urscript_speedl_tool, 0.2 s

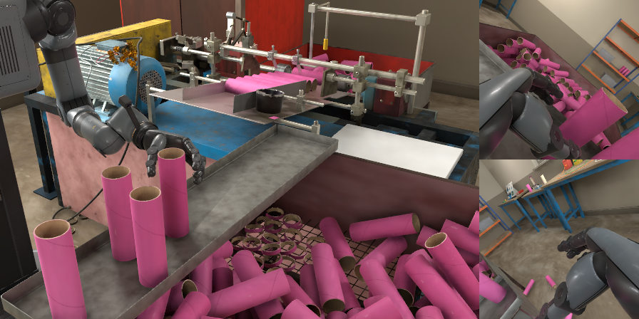R -595 476 698, 88 45 -12, -18 8 -98, 96, tips 17 -13 122, 29 106 123, 6 107 125, -18 107 121. L -138 498 941, 11 26 -96, -99 -1 -12, 74, tips 17 -1 124, 28 -91 125, 6 -92 125, -17 -92 121. Base. Camera 847, 0 45 89, 100 1 0

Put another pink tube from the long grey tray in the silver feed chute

speedl(in_tool([0.000, 0.000, 0.000, 0.00, 0.00, 0.00]), a=5) # right
rq_move(0) # right
set_thumb([0.000, 0.000, 0.000]) # right
set_index([0.000, 0.000, 0.000]) # right
set_middle([0.000, 0.000, 0.000]) # right
set_ring([0.000, 0.000, 0.000]) # right
speedl(in_tool([0.005, 0.007, 0.110, 0.00, 0.00, 0.00]), a=5) # left
rq_move(58) # left
set_thumb([0.000, 0.000, 0.000]) # left
set_index([0.000, 0.000, 0.000]) # left
set_middle([0.000, 0.000, 0.000]) # left
set_ring([0.000, 0.000, 0.000]) # left
set_base([0.000, 0.000, 0.00])
